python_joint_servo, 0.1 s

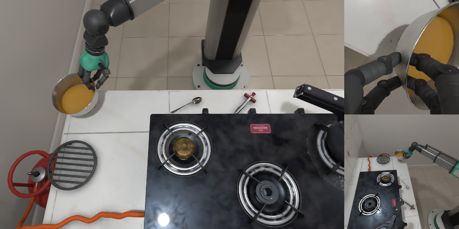R joints 51 141 136 0 -64 0, 598 -669 104, 27 -34 -90, 57 -70 44, 0, tips 19 -6 145, 18 8 146, -18 7 146, -18 -6 145. Torso joints 816. Camera 1014 -342 785, -39 -4 -92, -1 100 -4
arm.servo_j([0.883, 0.141, 0.136, -0.005, -1.119, 0.003])
arm.gripper.move(0.000)
arm.move_thumb(0.019, -0.006, 0.145)
arm.move_index(0.018, 0.008, 0.146)
arm.move_middle(-0.018, 0.007, 0.146)
arm.move_ring(-0.018, -0.006, 0.145)
torso.move(0.816)

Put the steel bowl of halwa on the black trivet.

arm.servo_j([0.883, 0.139, 0.135, -0.005, -1.109, 0.003])
arm.move_thumb(0.018, 0.018, 0.131)
arm.move_index(0.018, -0.029, 0.120)
arm.move_middle(-0.018, -0.030, 0.119)
arm.move_ring(-0.018, 0.028, 0.121)
